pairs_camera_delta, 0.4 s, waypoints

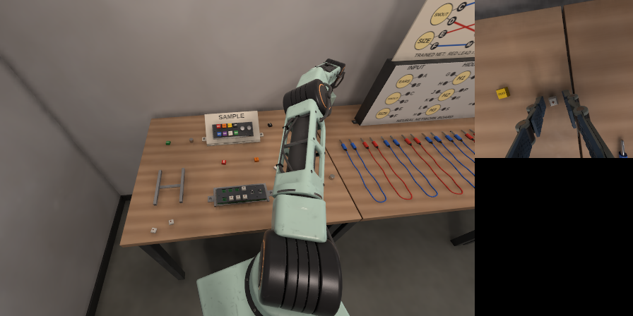R 338 -154 968, -2 58 81, 97 -17 14, 36. Base. Camera 665, 0 -64 -77

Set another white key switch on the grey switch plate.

position x=+0 y=-1 z=-2 rotation rx=+0.0 ry=+0.1 rz=+0.0 grip=-27 | base forward=+0 left=+0 turn_left=+0.0
